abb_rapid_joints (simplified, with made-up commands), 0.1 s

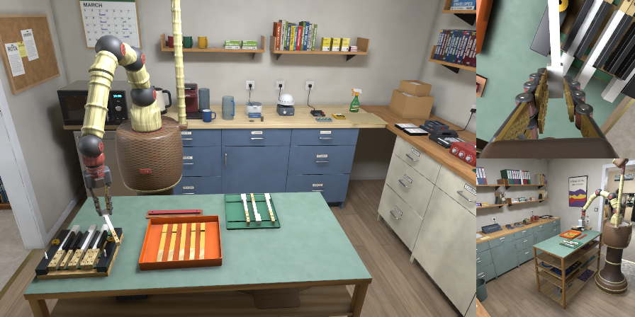R joints 8 28 35 80 1 37 -37, 633 -84 129, -1 1 -100, 47 -88 -2, 21. Torso joints 403. Base. Camera 1715 334 853, -90 10 -42, 10 99 2
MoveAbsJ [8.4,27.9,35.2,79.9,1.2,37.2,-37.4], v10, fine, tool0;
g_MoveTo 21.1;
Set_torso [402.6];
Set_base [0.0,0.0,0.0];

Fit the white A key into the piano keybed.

MoveAbsJ [14.0,30.3,34.0,77.2,0.6,38.6,-25.0], v400, fine, tool0;
g_MoveTo 11.8;
